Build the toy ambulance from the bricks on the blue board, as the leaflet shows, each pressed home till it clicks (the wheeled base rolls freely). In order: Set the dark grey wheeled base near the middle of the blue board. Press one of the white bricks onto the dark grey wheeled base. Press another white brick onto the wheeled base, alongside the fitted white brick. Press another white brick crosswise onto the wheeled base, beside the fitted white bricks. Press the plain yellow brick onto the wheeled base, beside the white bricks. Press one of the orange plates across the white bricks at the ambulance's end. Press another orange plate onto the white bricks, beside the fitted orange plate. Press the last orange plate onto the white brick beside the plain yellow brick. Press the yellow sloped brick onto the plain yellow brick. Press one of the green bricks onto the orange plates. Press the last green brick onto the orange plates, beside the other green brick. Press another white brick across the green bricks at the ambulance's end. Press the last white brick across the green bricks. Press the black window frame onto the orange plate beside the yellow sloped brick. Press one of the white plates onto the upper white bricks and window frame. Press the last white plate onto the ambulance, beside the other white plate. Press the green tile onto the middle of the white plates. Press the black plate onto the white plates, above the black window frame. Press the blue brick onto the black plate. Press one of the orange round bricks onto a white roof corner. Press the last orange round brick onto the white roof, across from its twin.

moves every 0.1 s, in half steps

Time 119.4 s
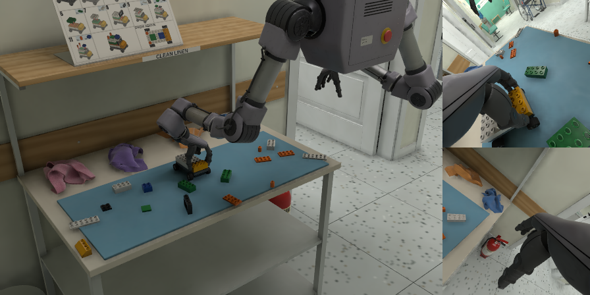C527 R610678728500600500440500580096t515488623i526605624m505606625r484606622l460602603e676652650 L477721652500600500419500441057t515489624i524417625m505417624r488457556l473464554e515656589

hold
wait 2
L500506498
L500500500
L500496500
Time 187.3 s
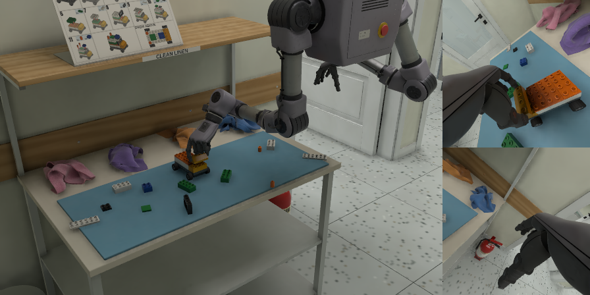C527 R612677746500600500440501580096t515488623i526605624m505606625r484606622l460602603e678652669 L478713653499600500571501570037t515488624i524417626m505455563r488457555l472460551e556661615

hold
hold
hold
L495502493500498500500
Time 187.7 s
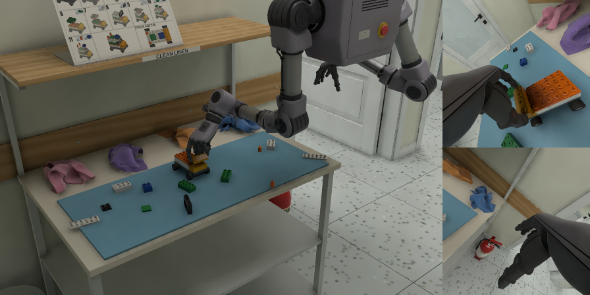C527 R612677746500600500440500580096t515488623i526605624m505606625r484606622l460602603e678652669 L478713654499600500571501570037t515488624i524417626m505455563r488457555l472460551e556661615

L492506490500496500500
L491512492500496500500
L494516499
L498514502
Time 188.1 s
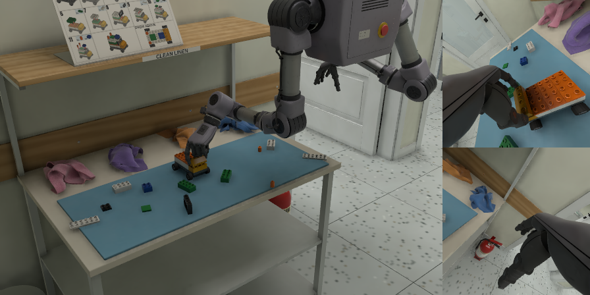C527 R612677746500600500440500580096t515488623i526605624m505606625r484606622l460602603e678652669 L477715653499600500570500572037t515488624i524417626m505455563r488457555l472460551e554662614

L500508502
L500504500
L500504500
hold
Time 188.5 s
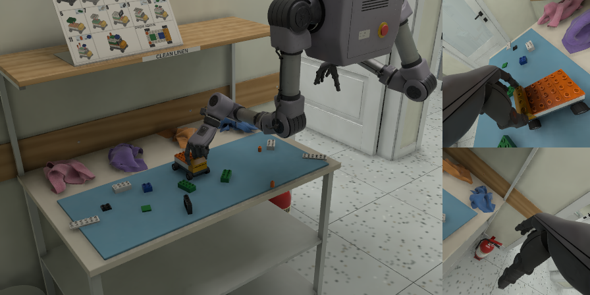C527 R612677746500600500440500580096t515488623i526605624m505606625r484606622l460602603e678652669 L477716653499600500570500572037t515489624i524417626m505455563r488457555l472460551e554662614

hold
hold
L500504500
hold
L502510498
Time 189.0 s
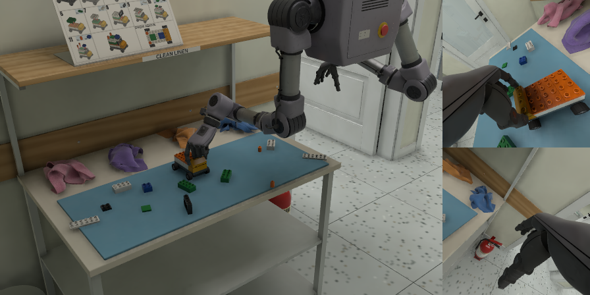C527 R612677746500600500440500580096t515488623i526605624m505606625r484606622l460602603e678652669 L477716653499600500570500572037t515489624i524418626m505455563r488457555l472460551e554662614

L505516497498500498500
L507520495
L509524494
L512528492t503462491
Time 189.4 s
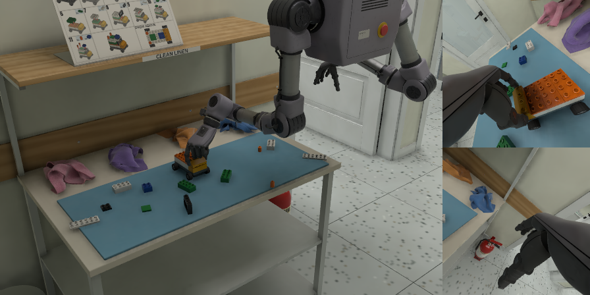C527 R612677746500600500440500580096t515488623i526605624m505606625r484606622l460602603e678652669 L477717653499600500570501572037t514489624i524418625m505455563r488457555l472460551e554661614

L511526494499500496500
L511524496
hold
L507516497498502498500
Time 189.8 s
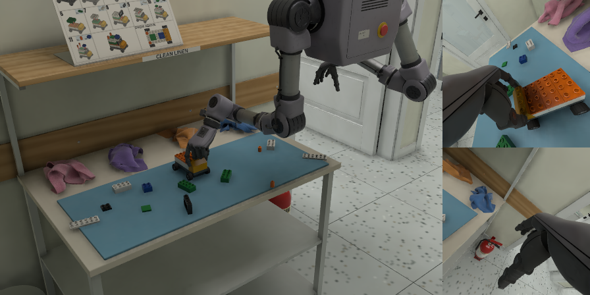C527 R611677746500600500440500580096t515488623i526605624m505606625r484606622l460602603e678652669 L477718652500600500569500572037t513489624i524418625m505455563r488457555l472460551e554662614

L504508499498502500500
L502508500
hold
hold
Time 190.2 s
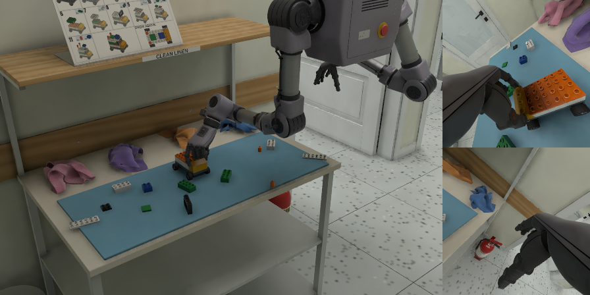C527 R612677746500600500440500580096t515488623i526605624m505606625r484606622l460602603e678652669 L477717653499600500569501572037t512489624i524418625m505455563r488457555l472460551e553662615

hold
hold
hold
L502504498t504471495i498528494
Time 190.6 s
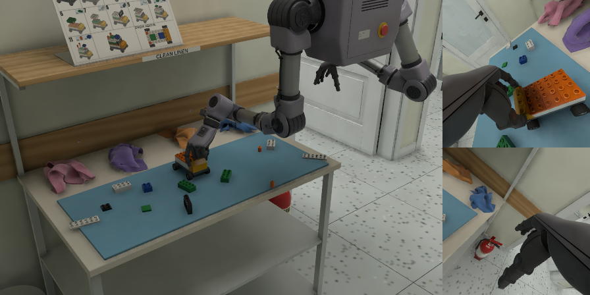C527 R612677746500600500440500580096t515488623i526605624m505606625r484606622l460602603e678652669 L477717653499600500569501572037t512488624i524418625m505455563r488457555l472460551e553662615

L500502500500502500500t501490499i499510499
L500502500t500501500i500499500
hold
hold
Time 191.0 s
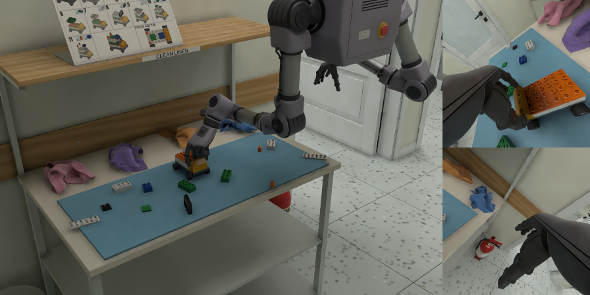C527 R612677746500600500440500580096t515488623i526605624m505606625r484606622l460602603e678652669 L477717653499600500570501572040t512490624i524416625m505455563r488457555l472460551e553662615

L500498500t501500500i500499500
L500488500t500502500i500498500
L500474500t501507500i501494500m500501503r500501503l500501502
L500464500t502508500i501492500m500501507r500501505l500501504
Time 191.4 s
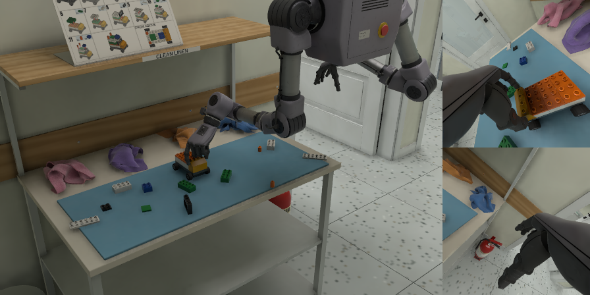C527 R612677746500600500440500580096t515488623i526605624m505606625r484606622l460602603e678652669 L477716653500600500570501572043t512492624i524414625m505455563r488457555l472460551e554662614

L500462500t502505500i500495500m500502507r500501506l500501504
L500476500t502501500i500499500m500500506r500501506l500501505
L500490500i500502500m500500505r500501505l500501504
Li500502500r500501504l500501504
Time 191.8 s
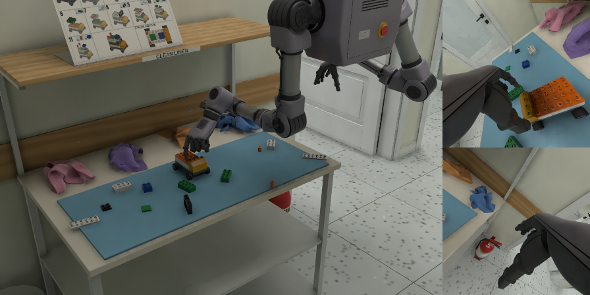C527 R612677746500600500440500580096t515488623i526605624m505606625r484606622l460602603e678652669 L477709653499600500570501572050t515498624i525409626m505457572r489459564l473462557e554662615

hold
hold
Lt500501501i500498501m500500505
Lt500506501i501493501m500498521
Lt500511500i501488500m500478542
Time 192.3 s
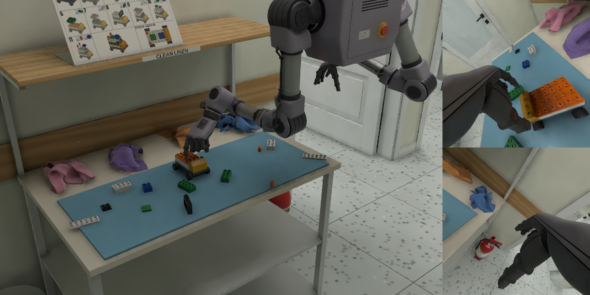C527 R612677746500600500440500580096t515488623i526605624m505606625r484606622l460602603e678652669 L477709653499600500570501572051t515498625i525408626m505457577r489460566l473462559e554662615

Lt500512498i501488498m500445544
Lm500446529
Lm500463510
Lt500502500m500482500
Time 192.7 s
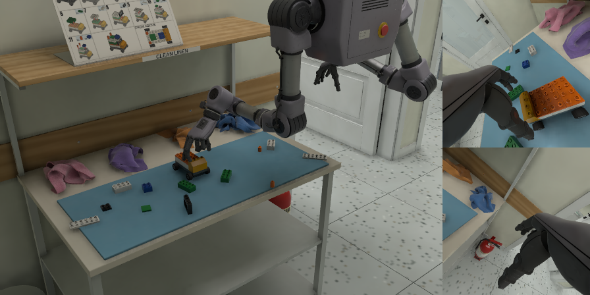C527 R612677746500600500440500580096t515488623i526605624m505606625r484606622l460602603e678652669 L477709653499600500570501572096t515511623i526395624m505402626r489460566l473462559e554662615

hold
hold
L498496498500506500500t501498501i500504501m500501500
L497492493500514502500t500495501i499507501m500505500
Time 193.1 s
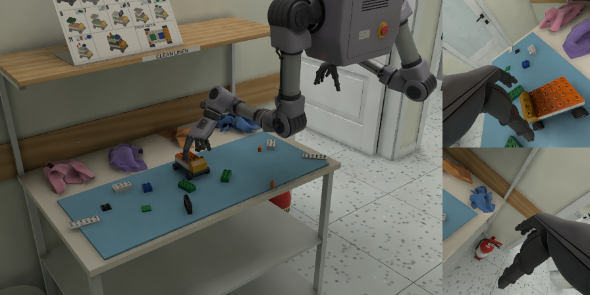C527 R612677746500600500440500580096t515488623i526605624m505606625r484606622l460602603e678652669 L477709653500600500571501571096t515512623i526396625m505394625r489460566l473462559e554662614

L494492487500522502500t500493501
L491494482500528500500t500495501i500505500m500505500
L488494478500536500500t500495500i500503500m500505500
L488496478500538500500t500498500i500501500m500501500
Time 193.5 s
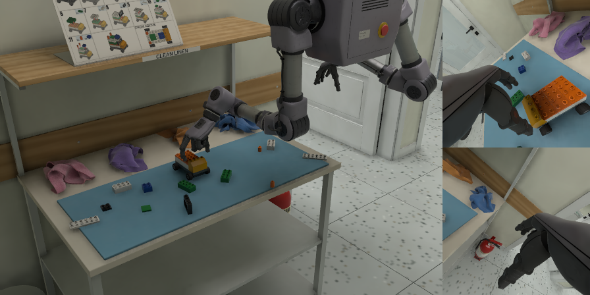C527 R612677746500600500440500580096t515488623i526605624m505606625r484606622l460602603e678652669 L475708650499600500581501558089t515505624i525403626m505400625r489460566l473462559e556662607

L490498478500538500500t500490501i500504500m500504500r500500499l500500499
L490498478500538500500t500499500i500501500m500501500r500500501l500500501
L488498476500538500500t500494501i500503500m500504500r500501500l500500499
L488500476500540500500t500503499i500498500m500501500r500500501l500500501
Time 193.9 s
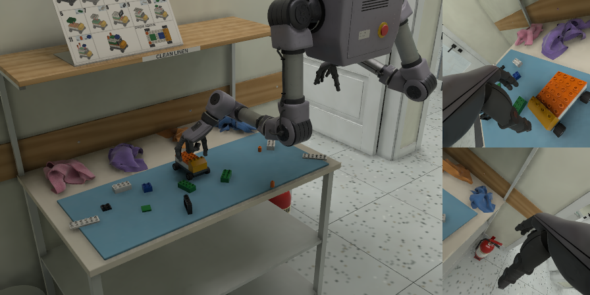C527 R612677746500600500440500580096t515488623i526605624m505606625r484606622l460602603e678652669 L473707645499600499595501531080t515499625i525406626m505404625r489460566l473462560e555661595

L488500478500540500500
L488500478500538500500
L488500478502538500500t500502500
L488500476502538500500
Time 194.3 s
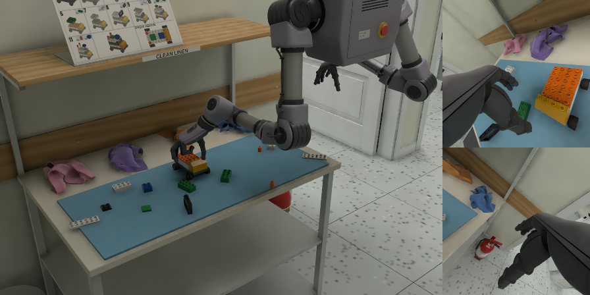C527 R612677746500600500440500580096t515488623i526605624m505606625r484606622l460602603e678652669 L470707641499600499600501507082t515502624i525404626m505405625r489460566l473462560e552658581

L490500476500540500500
L490502476500540500500
L490502478500538500500
L488502478500538498500
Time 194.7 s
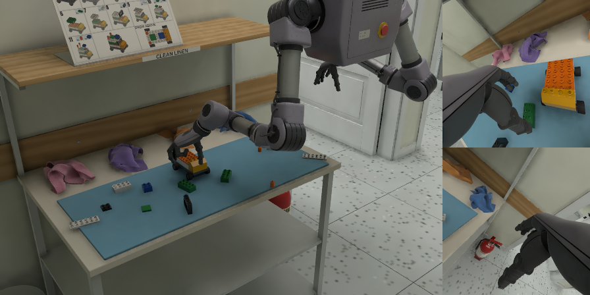C527 R612677746500600500440500580096t515488623i526605624m505606625r484606622l460602603e678652669 L468708636499600500598501479083t515502624i525404626m505405625r489460566l473462560e545652567

L488502478500538498500
L488502478500538500500
L488504476500538500500
L488506478500538500500
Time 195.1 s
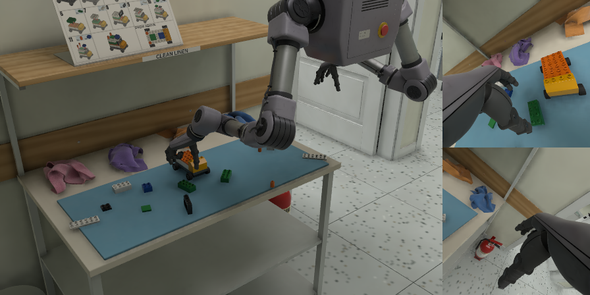C527 R612677746500600500440501580096t515488623i526605624m505606625r484606622l460602603e678652669 L465708631499600499587500450083t515502624i525404626m505405625r489460566l473462560e535642555

L487506479500534500500
L491506484502528500500
L494508487502520498500
L495508491500514498500
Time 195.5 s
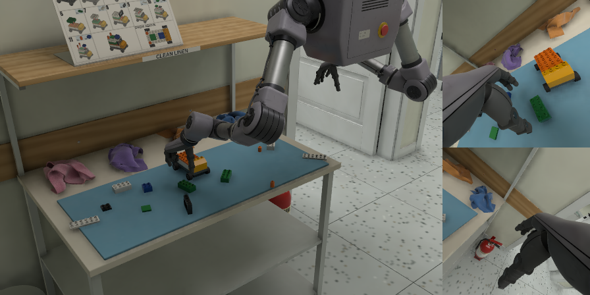C527 R612677746500600500440500580096t515488623i526605624m505606625r484606622l460602603e678652669 L463710627499600500575501433083t515502624i525404626m505405625r489460566l473462560e527634549

L499506496500506500500
L500502500
hold
hold
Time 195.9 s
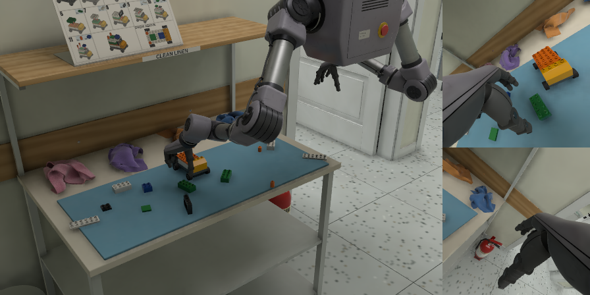C527 R612677746500600500440500580096t515488623i526605624m505606625r484606622l460602603e678652669 L463711626499600500573501431083t515502624i525404626m505405625r489460566l473462560e527634548

L506514509
L515528519
L520544522
L517552517
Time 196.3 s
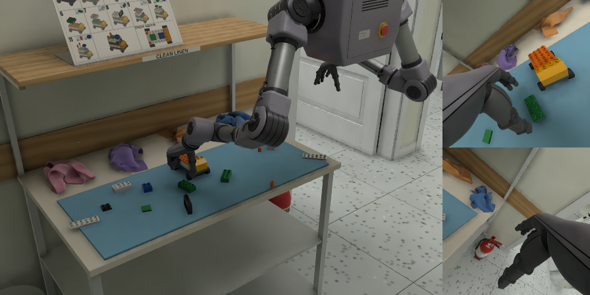C527 R612677746501600500440500580096t515488623i526605624m505606625r484606622l460602603e678652669 L466715629499600500573501431083t515502624i525404626m505405625r489460566l473462560e533640553

L510558512
L507556507
L501546504
L500536500
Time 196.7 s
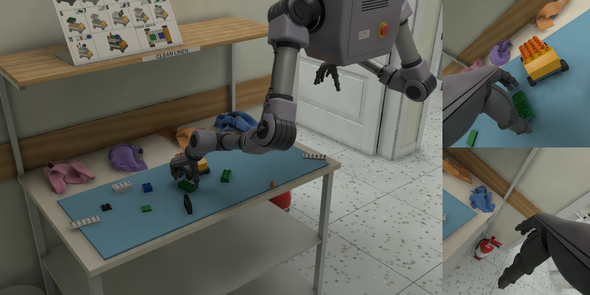C527 R612677746500600500440500580096t515488623i526605624m505606625r484606622l460602603e678652669 L467726631499600500573500431083t515502624i525404626m505405625r489460566l473462560e538648561

L500522500
hold
hold
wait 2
L500500498t500498500i500501500m500502500
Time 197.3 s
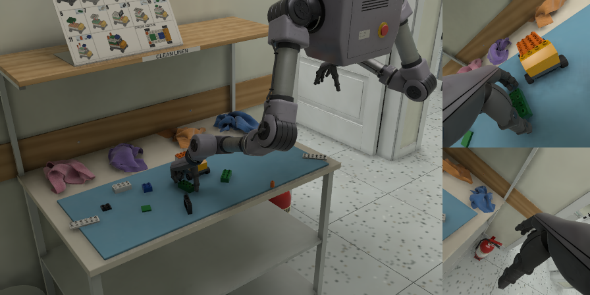C527 R612677746500600500440500580096t515488623i526605624m505606625r484606622l460602603e678652669 L467729631499600500573501431083t515502624i525404626m505405625r489460566l473462560e539649563

L498500498t500495500i500505500m500505500
Lt500492500i499508500m500508500
Lt500490500i499510500m500510500
Lt500489500i499510500m500511500
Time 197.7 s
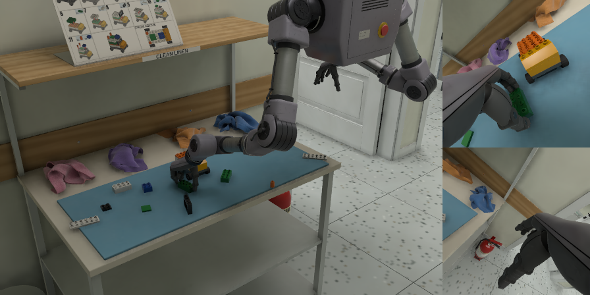C527 R612677746500600500440500580096t515488623i526605624m505606625r484606622l460602603e678652669 L467729631499600500573501431064t515493624i524414626m505414625r489460566l473462560e539649563

L500496500t500489500i499511500m500511500
L500482500t500501500i500499500m500501500
L502464500t501486499i500504500m500505499r500500498l500500498
L502440500t502470496i499510499m500511497r500500497
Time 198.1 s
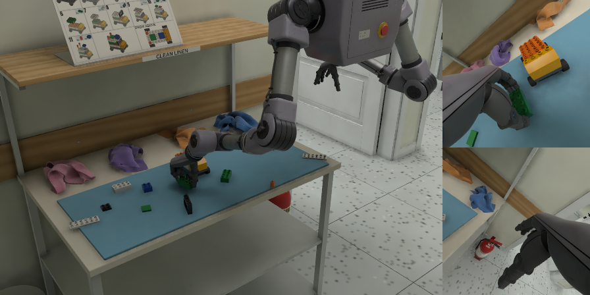C527 R612677746500600500440500580096t515488623i526605624m505606625r484606622l460602603e678652669 L467724631499600500573501432060t515491624i524416626m505416626r489460565l473462559e538647561

L501422504t503461492i499517498m500517496l500500497
L497416520500504500500t502464492i499518498m500518495r500500497
L493424539500506500500t503462491i498521497m500521495r500500497l500500498
L490450569500510500500l500500498
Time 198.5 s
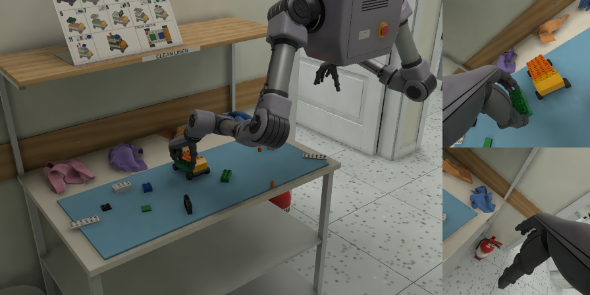C527 R612677746500600500440500580096t515488623i526605624m505606625r484606622l460602603e678652669 L467710635499600500571501430058t514489625i524417626m505417625r489460562l473462557e532642555

L486474593500514500500r500500497l500500498
L483490607500514498500l500500498
L481496604500514500500
L484502591500514500500r500499497l500499498
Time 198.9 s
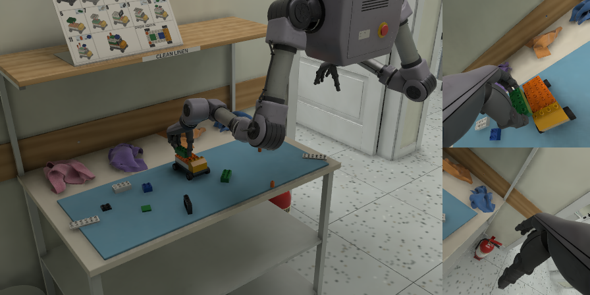C527 R612677746501600500440500580096t515488623i526605624m505606625r484606622l460602603e678652668 L463706657499600500564501423057t514489625i524417626m505417625r489460559l473462554e532653574

L489508571498512500500
L491512549
L494514532500504500500r500499499l500499498
L498510514
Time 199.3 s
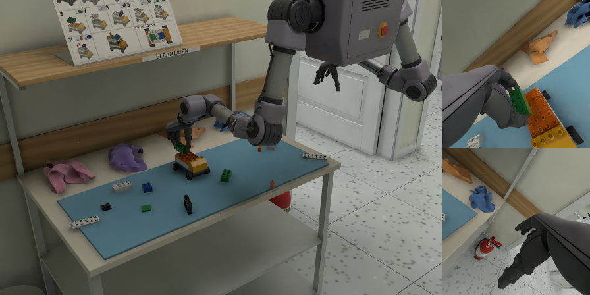C527 R612677746500600500440500580096t515488623i526605624m505606625r484606622l460602603e678652669 L461709667500600500559500420057t514489625i524417626m505417625r488458556l473461552e532658588

hold
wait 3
Lt505462491i498520497r500499499l501502503
hold
Ll501502503
